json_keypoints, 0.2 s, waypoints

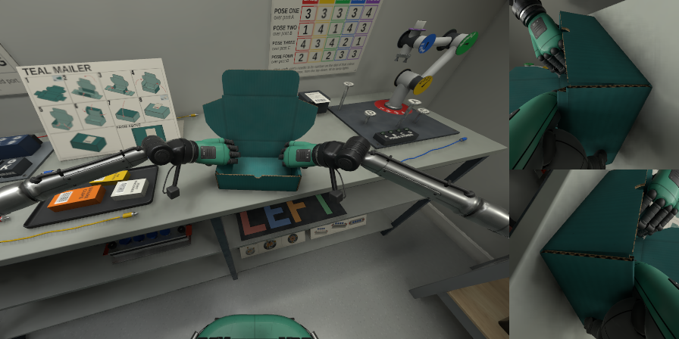R 583 -126 22, 70 -8 -71, 10 99 -2, 4, tips 11 36 123, 21 55 124, 4 56 124, -12 56 122, -27 58 109. L 584 97 33, 70 -10 -70, 6 99 -9, 25, tips 14 -32 123, 21 -74 125, 4 -70 124, -13 -70 121, -28 -72 109. Base. Head 0 36. Camera 161 0 415, 70 0 -71, 0 -100 0
{"right": {"points": [499.5, -116.3, 107.4, 581.9, -138.5, 22.2, 584.3, -114.5, 21.7], "thumb": [11.3, 36.4, 123.0], "index": [21.2, 54.9, 124.4], "middle": [3.8, 56.0, 123.6], "ring": [-11.8, 55.8, 121.5], "little": [-27.4, 57.5, 108.6]}, "left": {"points": [499.6, 109.6, 117.0, 585.3, 119.7, 30.6, 582.8, 74.8, 34.6], "thumb": [13.9, -31.6, 122.6], "index": [20.9, -73.7, 125.0], "middle": [3.7, -69.6, 124.4], "ring": [-12.8, -69.9, 121.3], "little": [-27.7, -72.2, 109.2]}, "base": [0.0, 0.0, 0.000], "head": [0.000, 0.622]}

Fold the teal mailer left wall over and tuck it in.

{"right": {"points": [500.1, -115.5, 105.0, 582.6, -135.6, 19.6, 584.5, -115.7, 19.2], "thumb": [16.6, 65.4, 109.5], "index": [20.2, 45.1, 120.3], "middle": [4.0, 52.0, 121.8], "ring": [-11.5, 50.9, 119.5]}, "left": {"points": [501.1, 118.9, 113.9, 586.1, 114.3, 28.2, 584.5, 86.9, 32.6], "thumb": [16.4, -41.1, 120.5], "index": [21.0, -65.3, 124.0], "middle": [4.2, -64.7, 124.0], "ring": [-12.8, -68.7, 121.3], "little": [-27.7, -70.2, 109.2]}}
